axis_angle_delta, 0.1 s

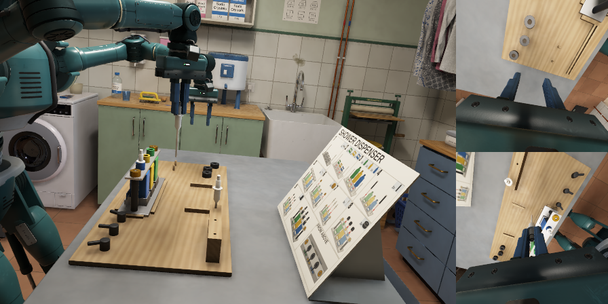R 504 -114 289, 1 0 -100, -81 -58 0, 11. L 541 314 182, 0 -1 -100, -100 -8 0, 47. Base. Camera 590 -981 426, 5 96 -26, 99 -2 10

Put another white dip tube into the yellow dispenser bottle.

right position: -4.3 4.9 -0.1; rotation: 0.62 0.35 0.71 0.7; gripper: 0.0
base: 0.0 0.0 0.0
